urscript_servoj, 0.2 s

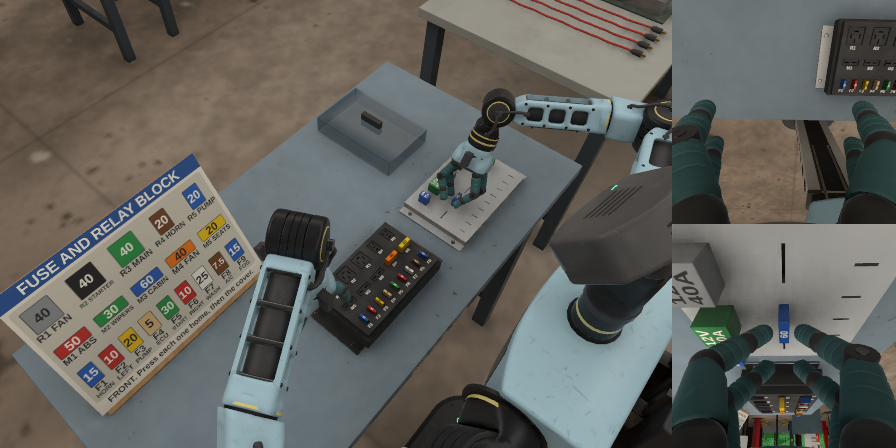R joints 53 84 -60 112 -71 73 22, 405 -294 55, 0 46 -89, -100 1 0, 17, tips 19 -17 131, 19 17 131, -19 16 131, -19 -16 131. L joints 121 57 -92 117 -64 103 -27, 379 201 254, 0 0 -100, 0 -100 0, 112, tips 19 66 131, 19 -66 131, -19 -66 131, -19 66 131. Torso joints 695. Base. Camera 96 441 1026, 39 -42 -82, -75 -66 -2
servoj([0.9243, 1.4730, -1.0524, 1.9552, -1.2359, 1.2727, 0.3921]) # right
rq_move(216) # right
set_thumb([0.019, -0.017, 0.131]) # right
set_index([0.019, 0.017, 0.131]) # right
set_middle([-0.019, 0.016, 0.131]) # right
set_ring([-0.019, -0.016, 0.131]) # right
servoj([2.1176, 0.9929, -1.6120, 2.0355, -1.1099, 1.8033, -0.4791]) # left
rq_move(0) # left
set_thumb([0.019, 0.066, 0.131]) # left
set_index([0.019, -0.066, 0.131]) # left
set_middle([-0.019, -0.066, 0.131]) # left
set_ring([-0.019, 0.066, 0.131]) # left
set_torso([0.695])
set_base([0.000, 0.000, 0.0000])

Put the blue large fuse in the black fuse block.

servoj([0.9197, 1.4735, -1.0558, 1.9554, -1.2414, 1.2649, 0.3902]) # right
rq_move(215) # right
set_thumb([0.019, -0.018, 0.131]) # right
set_index([0.019, 0.016, 0.131]) # right
set_ring([-0.019, -0.017, 0.131]) # right
set_base([0.000, 0.000, 0.0002])
